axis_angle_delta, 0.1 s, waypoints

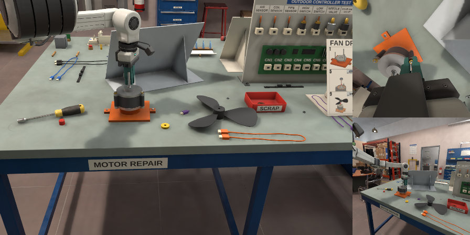R 864 -17 986, 0 0 -100, 99 -11 0, 9. Base. Camera -211 -298 1479, 86 8 -51, 11 -99 4

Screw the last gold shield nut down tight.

position: 0.1 0.0 0.0; rotation: 0.00 0.01 -1.00 1.5; gripper: 0.0
base: 0.0 0.0 0.0
